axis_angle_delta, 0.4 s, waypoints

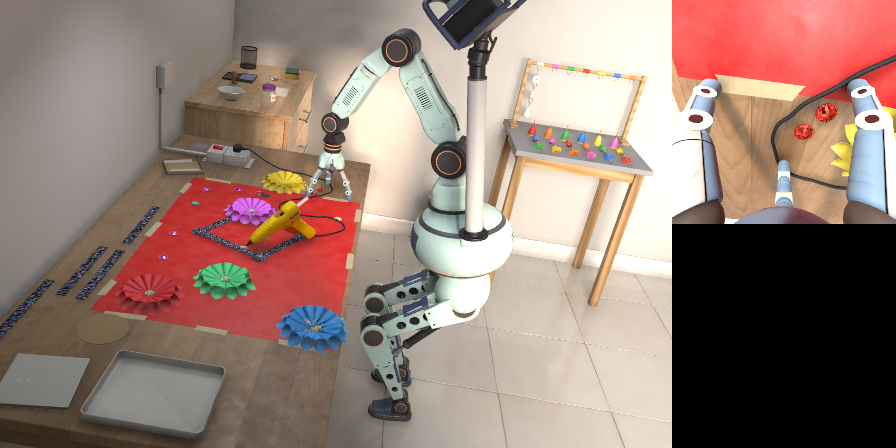R 349 -119 764, -3 1 -100, 93 -37 -3, 142, tips 0 -82 147, 72 42 147, -71 41 146. Base. Camera 225 2013 1722, 3 -89 -45, -99 -10 13

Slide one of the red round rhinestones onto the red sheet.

position: -4.6 0.0 -0.1; rotation: -0.20 0.96 -0.21 0.2; thumb: 0.0 0.0 0.0; index: -0.1 -0.1 0.0; middle: 0.0 0.0 0.0
base: 0.0 0.0 0.0
